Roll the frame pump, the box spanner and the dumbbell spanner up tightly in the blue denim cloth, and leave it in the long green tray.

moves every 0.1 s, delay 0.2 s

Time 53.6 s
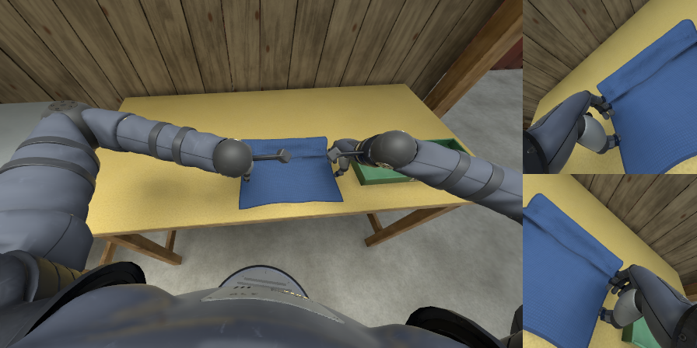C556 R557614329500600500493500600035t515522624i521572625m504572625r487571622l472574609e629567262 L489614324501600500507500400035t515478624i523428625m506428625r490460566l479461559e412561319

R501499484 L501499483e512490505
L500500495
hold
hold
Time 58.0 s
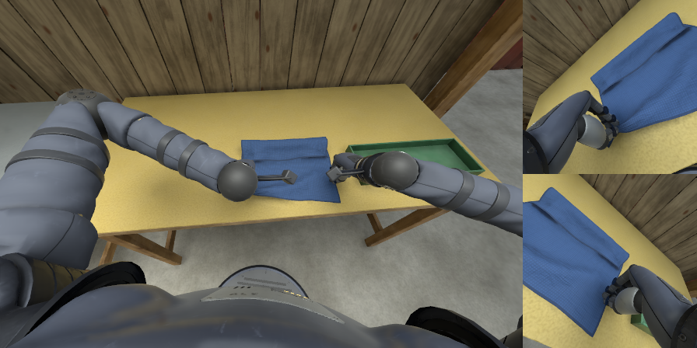C556 R556620324500600500493500600000t514545623i521552626m503550625r487551622l472553609e630570260 L490620319500600500508500400000t515465623i524454624m506455624r490459557l478459552e418557322

Ri500498499 Lr500498499
hold
hold
R499500498t500499499i500501500m499503500r500503500l500503500
R498500495t500489501i500510502m499512502r500511500l499509501
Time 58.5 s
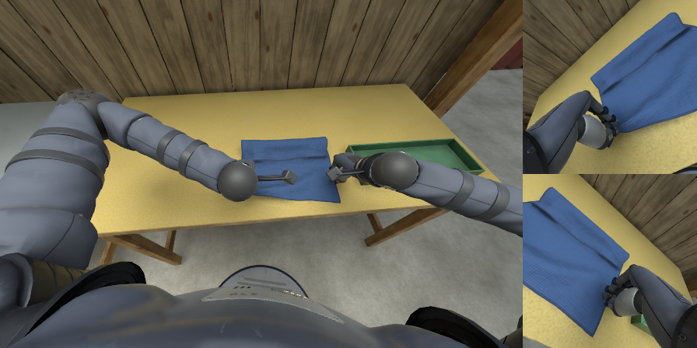C556 R556620324500600500493500600000t514543623i522552625m504550625r487551622l472553609e630570260 L490620319500600500508500400000t515465623i524454624m506455624r490457556l478458551e418557322

R497500493t500480501i501518501m499517502r500515500l500516501
R497500492t500481501i500518500m500517500r500516500l500513500
R497500493i499511499r500509500
R497500493r500506500l501507499
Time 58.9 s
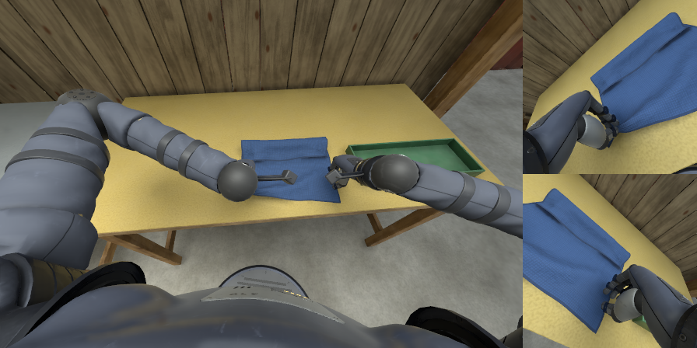C556 R555620322500600500493500600026t514526624i523568626m503566626r487566622l472567610e630570260 L490620319500600500508500400000t515465623i524454624m506455624r490457556l478458551e418557322

R497501493t501498500
R497502493t501500500i500499500
R498504494l500501500
R498507496
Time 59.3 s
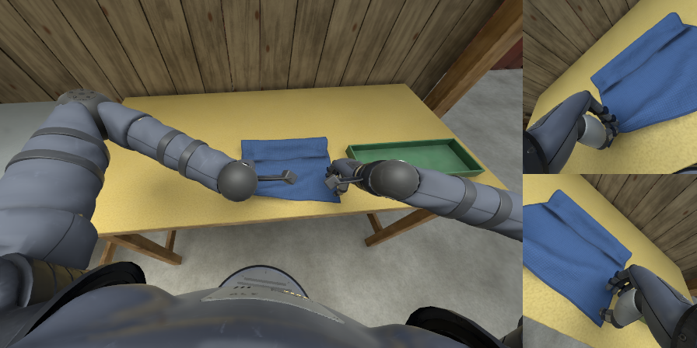C556 R554620319500600500493500600035t515522624i521572626m504571626r487572622l473574609e630570260 L490620319500600500508500400000t515465623i524454624m506455624r490457556l478458551e418557322

R499508497
R500509499
R500509500
R499508500
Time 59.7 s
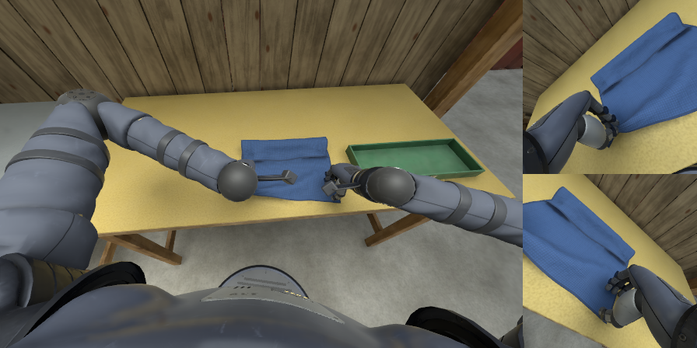C556 R553623317500600500493500600034t515522624i521571626m504571626r487572622l472574609e630572259 L490620319500600500508500400000t515465623i524454624m506455624r490457556l478458551e418557322

R500506500
hold
hold
R500503501500500500500t500501500i499497499m501498499r500498500l500498500
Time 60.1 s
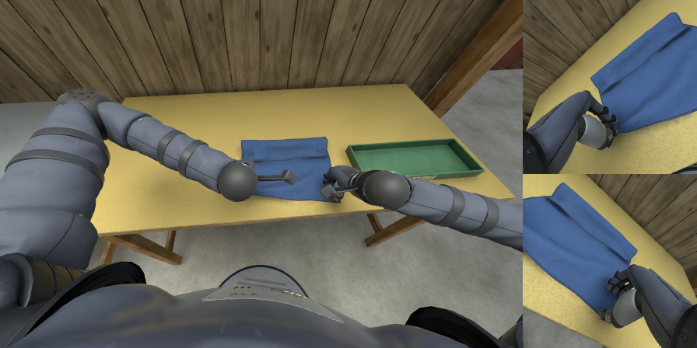C556 R553625318500600500493500600034t515522624i521571626m504571625r487572622l472574609e629573259 L491620319500600500508500400000t515465623i524454624m506455624r490457556l478458551e418557322

R500504502t500505500i500494500m500495500r500494500l500495500
R500504503t500505500m500495500l500495500
R500503503i500495500m500496500r500494500l500495500
R500504503t501505500i500494500m500495500r500494500l500495500
R500504504t501505500i500494500m500495500r500494500l500495500
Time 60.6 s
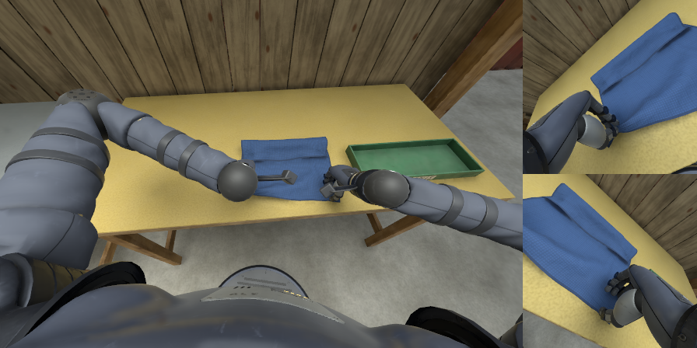C556 R553625319500600501492499600027t514524624i521566626m504566625r487566622l472569609e629573260 L491620319500600500508500400000t515465623i524454624m506455624r490457556l478458551e418557322

R500504503t501505500i500494500m500495500r500494500l500495500 L500500500
R500504503t500506500i500493500m500495500r500494500l500495500
R500504503t500506500i500493500m500495500r500494500l500495500
R500504503t500506500i500493499m500495500r500494499l501495500
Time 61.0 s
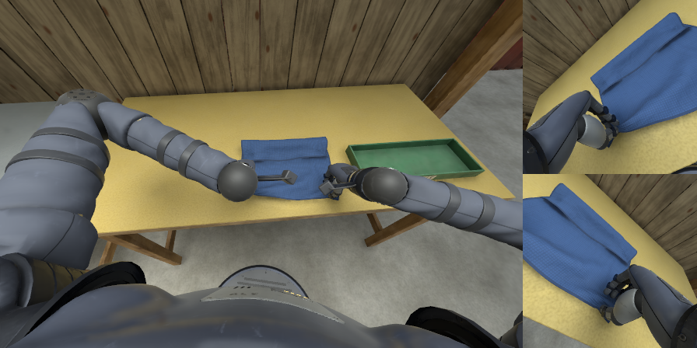C556 R553625320500600501493499600018t515527625i521559626m504560625r487559622l472563609e629573261 L491620319500600500508500400000t515465623i524454624m506455624r490457556l478458551e418557322

R501504503t500507500i500492499m500495500r500494499l501495500
R501504503t501507500i500493499m500495500r500494500l500495500
Rt501508499m500495500r500495500l500495500
Rt501503499m500495500l500495500
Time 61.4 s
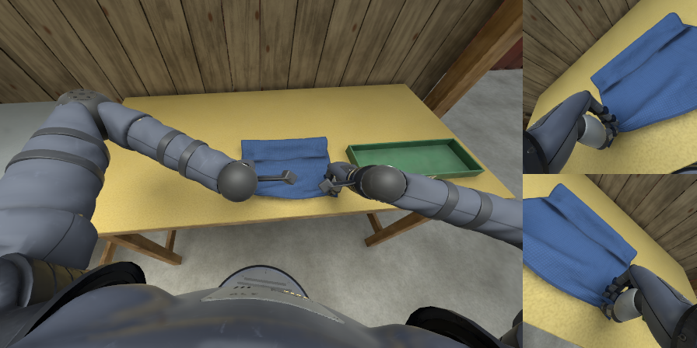C556 R553625321500600500492500600005t514532625i521551626m504554625r487551621l473556609e628573261 L491620319500600500508500400000t515465623i524454624m506455624r490457556l478458551e418557322

Rm500495500l500495500
R501504501t502520494i499491496m500497498
R501504501501500500500t504534487i498484493m501495496
R501503501t506544479i497479489m501492494
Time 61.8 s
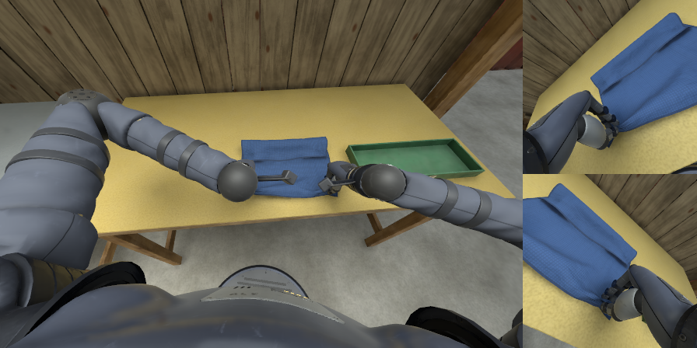C556 R553625322500600500492500600002t514531625i521548625m504549626r487547621l472550609e628573261 L490620319500600500508500400000t515465623i524454624m506455624r490457556l478458551e418557322

R501499502
R501495504
R500491505500500500500
R499489505499500500500
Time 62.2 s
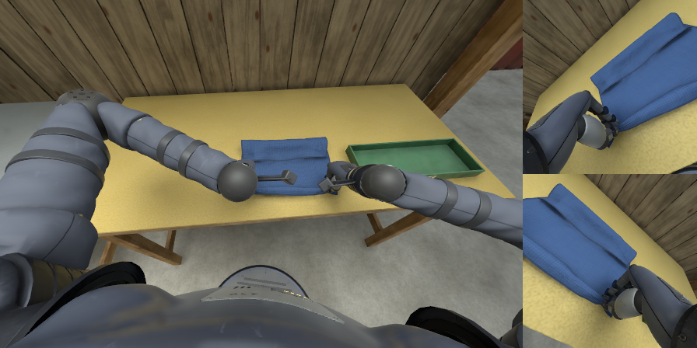C556 R553625322500600501492499600000t513538624i521549625m503549625r487547621l472549609e628573261 L490620319500600500508500400000t515465623i524454624m506455624r490457556l478458551e418557322

R499489504
R499490504
hold
R500498501
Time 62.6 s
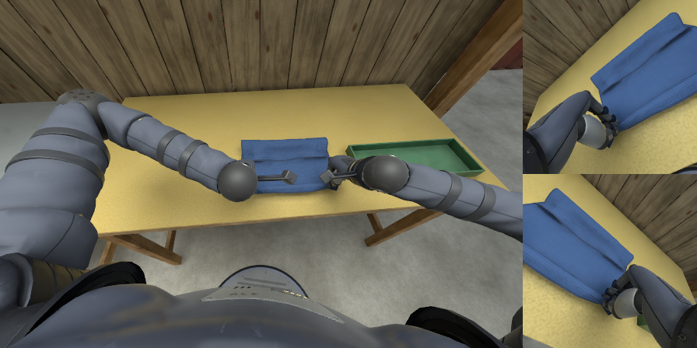C556 R553620324500600500493500600000t513538624i521549625m503549625r487547621l472549609e628571263 L490620319500600500508500400000t515465623i524454624m506455624r490457556l478458551e418557322

hold
hold
R501490506 L499489506
R502478513 L498476514
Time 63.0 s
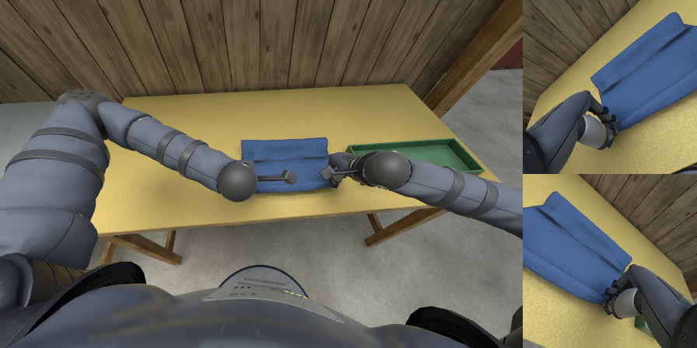C556 R553619325500600500492500600000t513538624i521549625m503549625r487547621l472549609e628571264 L490620319500600500508500400000t515465623i524454624m506455624r490457556l478458551e418557322

R502468520 L497465521
R502463525 L497460526
R502464530 L497460532e485473494
R501468535 L496464537e486475493
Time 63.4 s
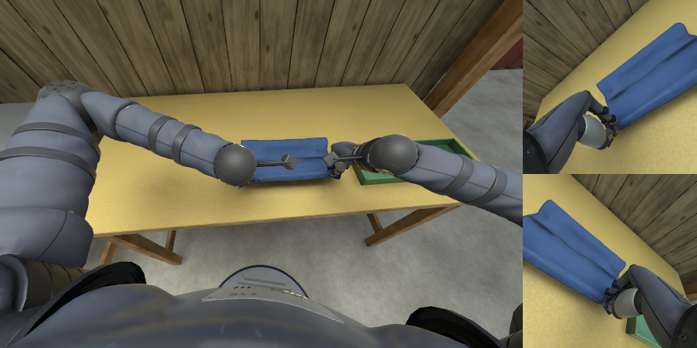C556 R553609331500600500492500600000t513538624i521549625m503549625r487547621l472549609e626566269 L490608326500600500508500400000t515465623i524454624m506455624r490457556l478458551e413549320

R500473541 L495471543
R499479545 L494479547
R499488548 L493487551
R499497549 L493496552
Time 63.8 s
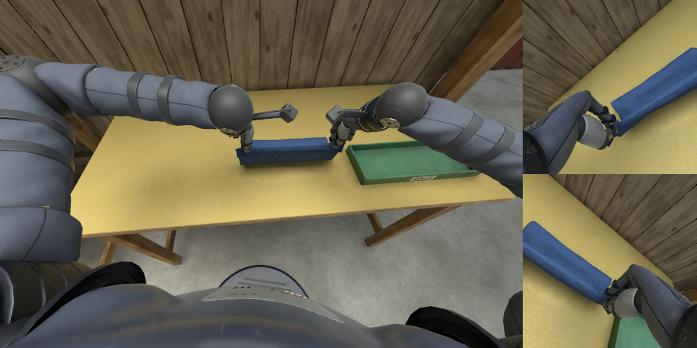C556 R553595348499600500492500600000t513538624i521549625m503549625r487547621l472549609e620561280 L489593343500600500507500400000t515465623i524454624m506455624r490457556l478458551e409541318

R499506548 L494507551e503503502
R500515546 L494517550
R500523541 L494525545
R500529535 L495532538
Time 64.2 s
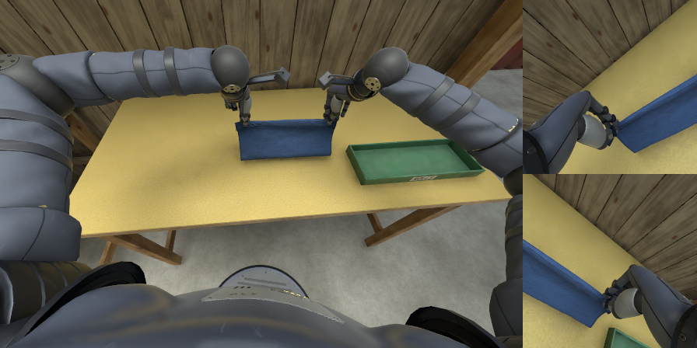C556 R551594368499600499492501600000t513538624i521549625m503549625r487547621l472549609e610561290 L487593366500600499507499400000t516465623i524454624m506455624r490457556l478458551e411543319

R501533526 L495536528
R502535518 L495538520
R502535510 L497537512e505515502
R503532505 L498535506
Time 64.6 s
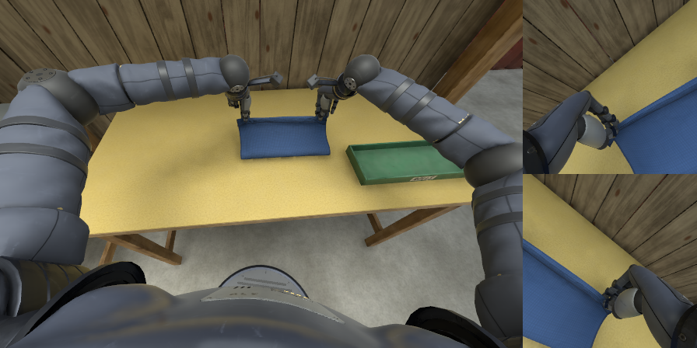C556 R550607382499600499492501600000t513538624i521549625m503549625r487547621l472549609e602567295 L486606380500600499507499400000t516465623i524454624m506455624r490457556l478458551e415551320

R503529501 L498529502
R503524499 L498524499
R503515498 L498516498
hold
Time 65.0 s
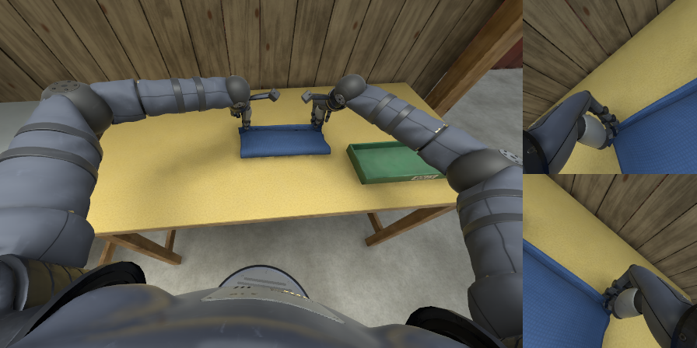C556 R550618384499600500492500600000t513538624i521549625m503549625r487547621l472549609e601571295 L486618383500600500507500400000t516465623i524454624m506455624r490457556l478458551e416555321

R503502499
hold
R502503500 L498502501
R502503506 L497503506
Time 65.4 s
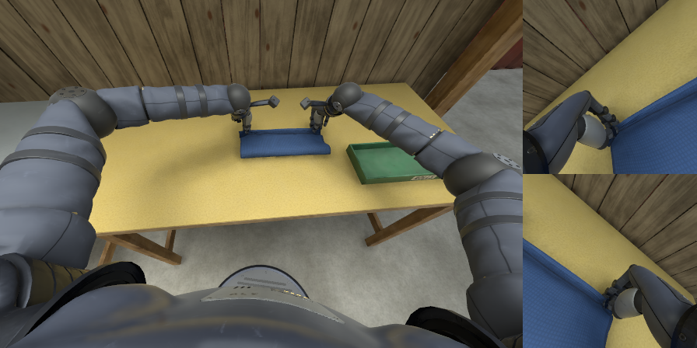C556 R550620384499600500492500600000t513538624i521549625m503549625r487547621l472549609e601572295 L486620383500600500507500400000t516465623i524454624m506455624r490457556l478458551e417556321

R502503512 L497503512
R501502516 L497504516
R501502515 L496504515
R502502509 L497503509
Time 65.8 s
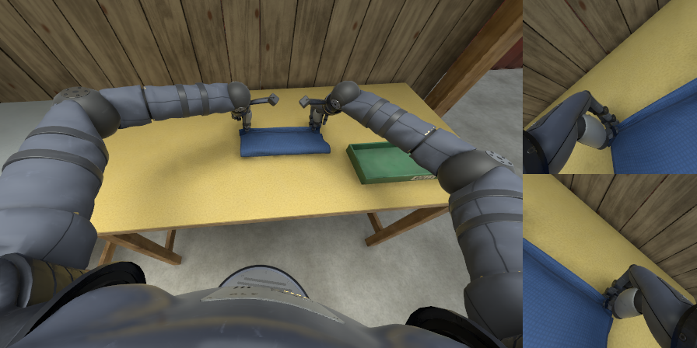C556 R550621388499600500492500600000t513538624i521549625m503549625r487547621l472549609e597571297 L486621388500600500507500400000t516465623i524454624m506455624r490457556l478458551e419557322

hold
hold
hold
Rt507536481i497478489m502492496 Lt504467485
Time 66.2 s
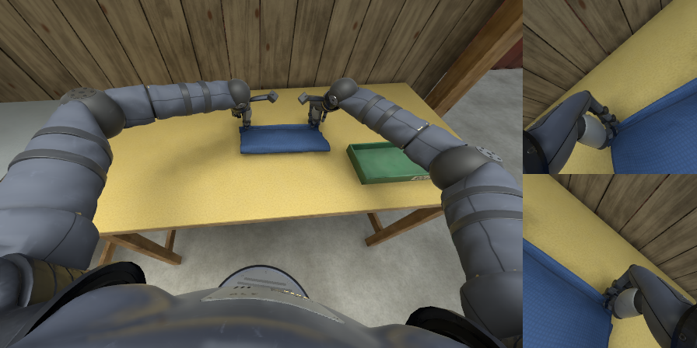C556 R550621391499600500492500600000t513538624i521549625m503549625r487547621l472549609e595571298 L486621390500600500507500400000t516465623i524454624m506455624r490457556l478458551e420557322

Rt504519493i499495498m501507501r498513504l497511503 L497502500t502476491i497507497m499506495r500501502l500501501
Rt502480503i501530504m500535504r497536505l495535501 Lt500497499i500490501m500488500r500501504l500501503
Rt502452500i501549501m500547503r498551501l500549494 Lt499511501i501478501m501476501r500503507l501503506
Rt501446498i499546498m500544498r502542497l502534493 Lt498515502i500482500r500502507l501502507
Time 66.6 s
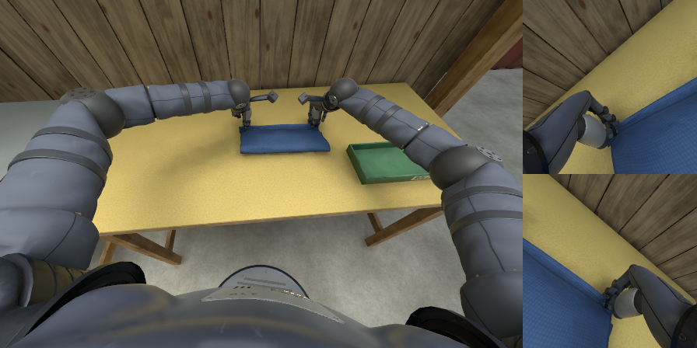C556 R550621391500600500492500600004t514540624i521557627m504561627r485563626l468564612e595571298 L485621390500600500507500400000t516463623i524451625m507451624r490458558l478459552e419557322

Rt501467495i499529494l503517494 Lt499515501i500483499m499484501r500501505
Rm500511497r502510497l502509495 Lt500506500i499492500m499494500
Rr501504498 Lt500501500i500496500m499498500r500500502
hold
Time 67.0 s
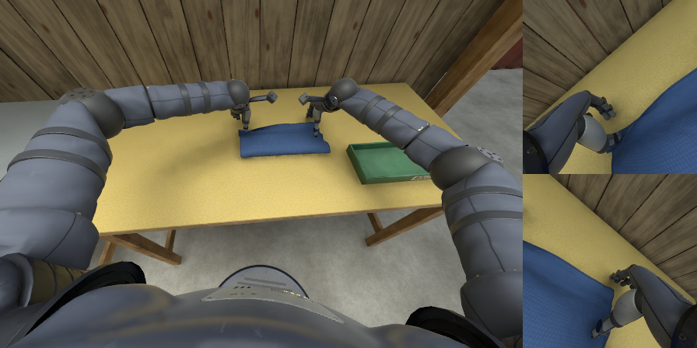C556 R550621391500600500492500600096t516489623i521602625m504605625r487605623l470601604e596571298 L485621390500600500508500400034t515478624i524429625m507428625r490460565l479461559e419557322

hold
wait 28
Ri500504499
hold
hold
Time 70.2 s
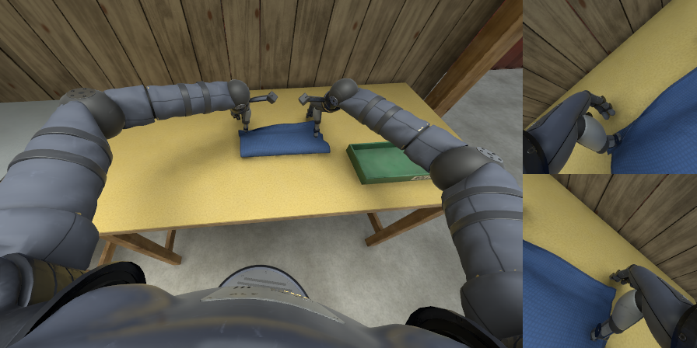C556 R550621391500600500492500600096t516488623i521602625m504606625r487607621l472602604e595571298 L485621390500600500508500400034t515478625i524428625m506428625r490460566l479461559e419557322

hold
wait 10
R500500501 L500500501
R499501506l500502499 L500501506
R499502513 L499503512
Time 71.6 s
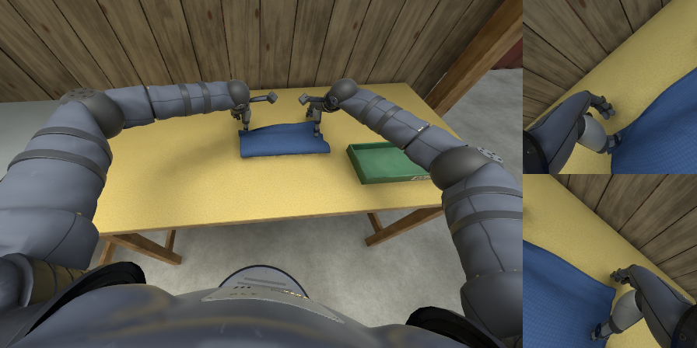C556 R550621391500600500492500600096t516488623i521606624m504606625r487607621l472603603e595571298 L485621390500600500508500400034t515478625i524428625m506428625r490460566l479461559e419557322

R499502520 L498503519
R498500523 L498499523
R498489521 L499488521
R498477515 L499477516e508488503
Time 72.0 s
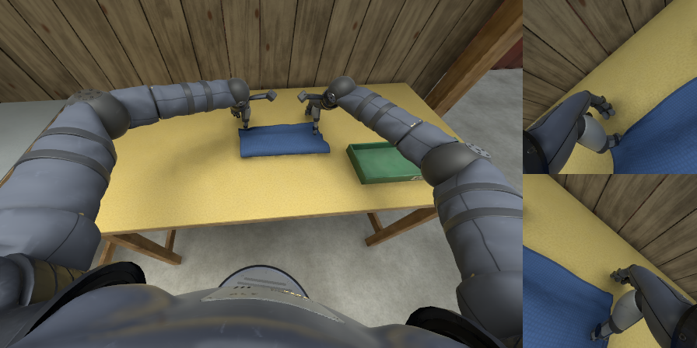C556 R550622397500600500492500600096t516488622i521606624m504606625r487607621l472604602e587570302 L484622396500600500507500400034t515478625i524428625m506428625r490460566l479461559e424558323

R498468507 L498468507e499482500
R496465499501500498500 L495464499e491481498
R489473488501500496500 L487469488
R481484479501500495500 L478477479
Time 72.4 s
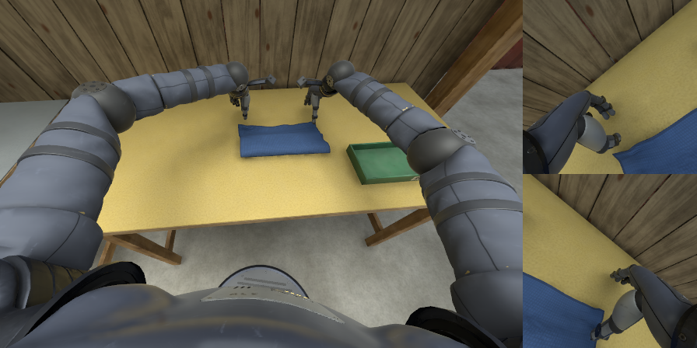C556 R549612403500600500492500600096t516488622i521606624m504606625r487607621l472604602e584564305 L483611402500600500507500400034t515478625i524428625m506428625r490460566l479461559e424552323

R477492474501500494500 L473485474
R475497472501500493500 L471489471
R475500471500500493500 L471491470
R475500472500501493500 L471491470e465494480
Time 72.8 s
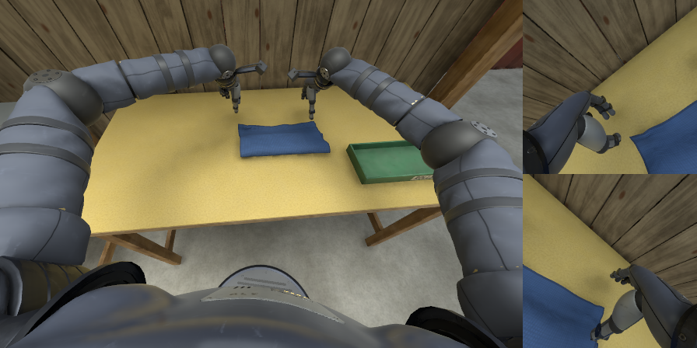C556 R541605394508600502492499600096t516488622i521606624m504606625r487607621l472604602e588561304 L474602393500600501508501400034t515478625i524428625m506428625r490460566l479461559e408548318

R475500472501501493500 L472491471e466494478
R475500471501500493500e492501503 L471492470e468495476
R474500471501499493500 L471492470e470496475
R475500472500500493500 L472491471e472497474
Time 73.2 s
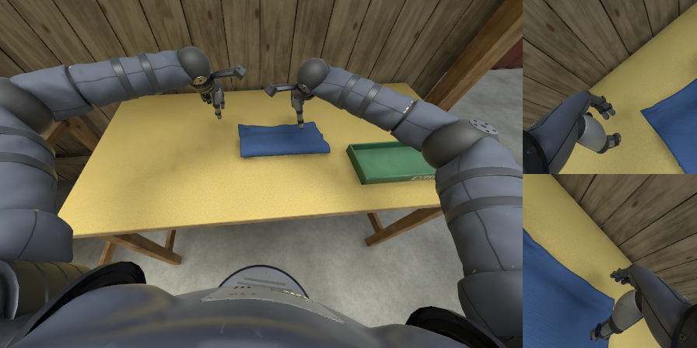C556 R530605381519598504493498600096t516488622i521606624m504606625r487607621l472604602e586561305 L461598379500600501508501400034t515478625i524428625m506428625r490460566l479461559e393546308

R479499476500500493500 L476492476
R483500481500500495500 L481494481
R491501489500500497500 L490497489
hold
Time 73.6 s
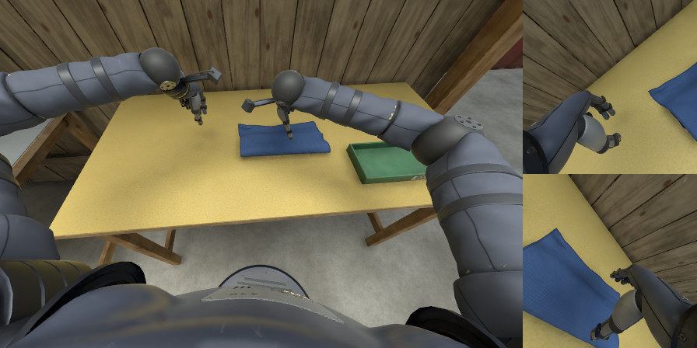C556 R520604370530595505493497600096t516488622i521606624m504606625r487607621l472604602e580560307 L449594368500600501508501400034t515478625i524428625m506428625r490460566l479461559e382545298

hold
hold
hold
hold
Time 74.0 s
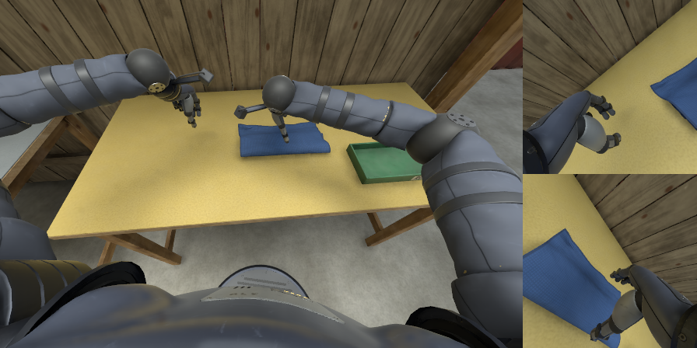C556 R519604368531595505493497600096t516488622i521606624m504606625r487607621l472604602e580560307 L448594366500600500507500400034t515478625i524428625m506428625r490460566l479461559e381545296

hold
L500500500
hold
hold
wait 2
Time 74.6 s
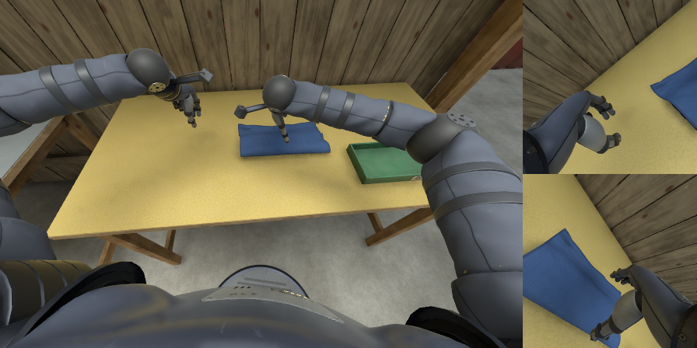C556 R519604368531595505493497600096t516488622i521606624m504606625r487607621l472604602e580560307 L448594366500600500508500400034t515478625i524428625m506428625r490460566l479461559e381545297

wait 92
R500501499t499504502i500496501m500496500r500498500l500497501 Le501495501
R500510497r500496500
R500520495i500498501
R501526496
R501527498
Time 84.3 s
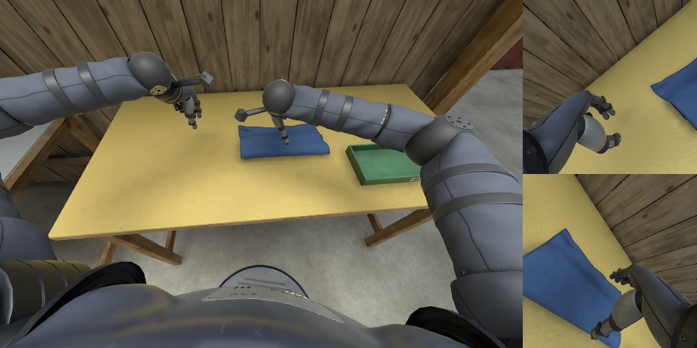C556 R519610367531595505493498600096t515491624i521602625m504603625r487604621l472601603e580563307 L448596366500600500507500400034t515478625i524428625m506428625r490460566l479461559e381545297

R500524499
R500519499l500501500
R500516500
R500515500
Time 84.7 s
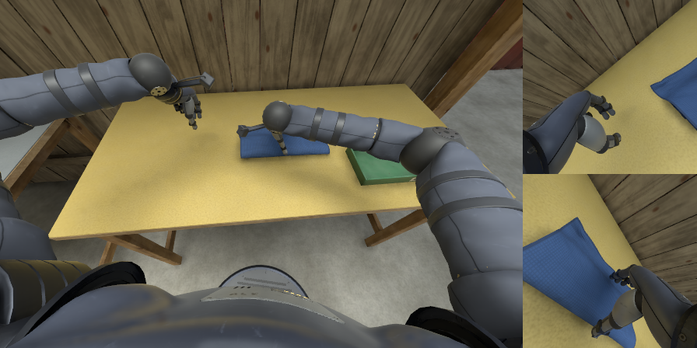C556 R519620366531595505493498600096t515492624i521603625m504602625r487603621l472601603e580568306 L448596366500600500507500400034t515478625i524428625m506428625r490460566l479461559e381545297

R500509500
Rl500499501
hold
hold
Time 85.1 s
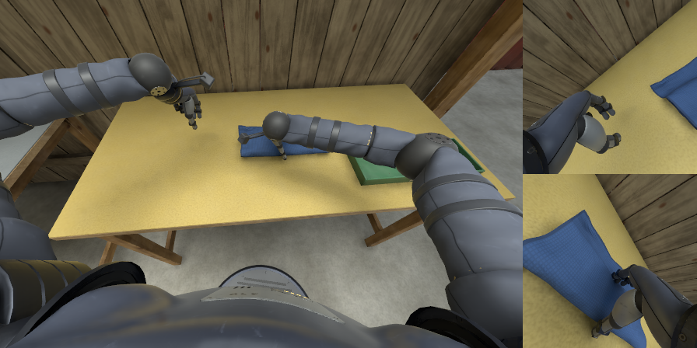C556 R519625366531595505493497600096t515492624i521603625m504602625r487603621l472602603e579570305 L448596366500600500508500400034t515478625i524428625m506428625r490460566l479461559e381545297

R500500499t500507500i500494500m500493500r500493500l500498501
R500500498t500513500i500489500m500488500r500488500l501491504
R500500498i500488500m500488500r500488500
R501500497t500511500i500488500m500488500r500488500l501493503
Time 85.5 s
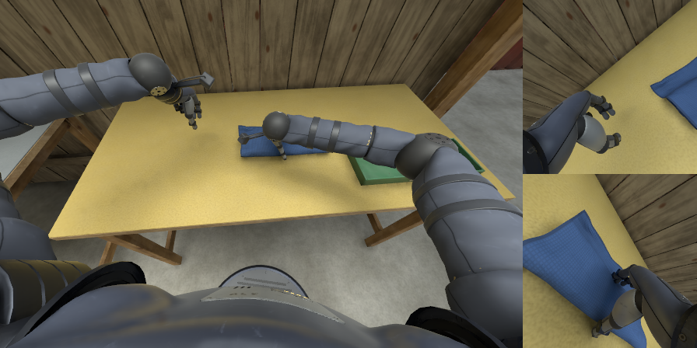C556 R519625366531595505493497600088t515496625i521599626m504598625r488598621l472600605e579570305 L448596366500600500508500400034t515478625i524428625m506428625r490460566l479461559e381545297

Rt500513500i500487500m500488500r500488500l500490502
R500501498t500514500i500488500m500488500r500488500l500485501
R500501497t500503500i500499500m501500500r500496500l500493500
Rt500512500i500496500m500499499r500499500l500501500
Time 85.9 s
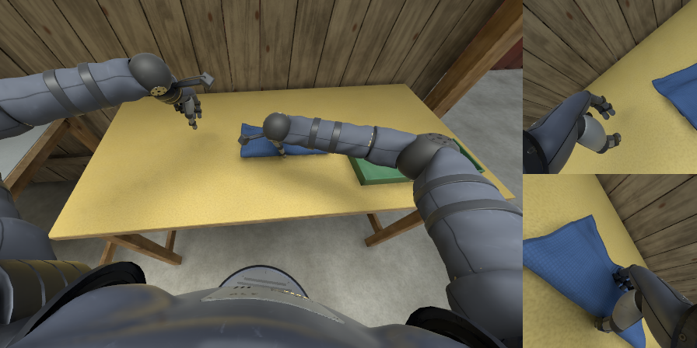C556 R519625365531595505493497600070t515503624i521588625m504587625r487585622l473586609e580570305 L448596366500600500508500400034t515478625i524428625m506428625r490460566l479461559e381545297

R501501498t500521499i500491500m500496499r500498500l500503500
R501501498t501527498i500487500m500493499
R501501498
R501501498t501526497r501497500
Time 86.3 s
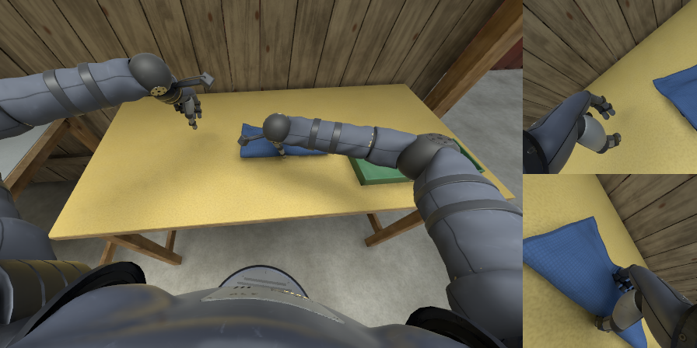C556 R519625365531595505492497600066t515506624i520587625m504587625r487585622l473583609e580570305 L448596366500600500508500400034t515478625i524428625m506428625r490460566l479461559e381545297

R501501498t501525497i500487499m500492499l500499500
Rr501497499l500498500
R500501498m500491499r500498499
hold
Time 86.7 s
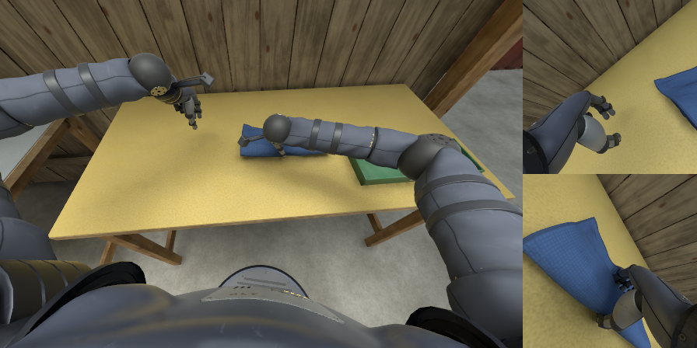C556 R519625364531595505492498600060t515511624i520585625m504586625r488587622l473582609e581570305 L448596366500600500508500400034t515478625i524428625m506428625r490460566l479461559e381545297

Ri500486499r500497500l500499500
R501501499
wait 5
R501494499
R501487499e502497500
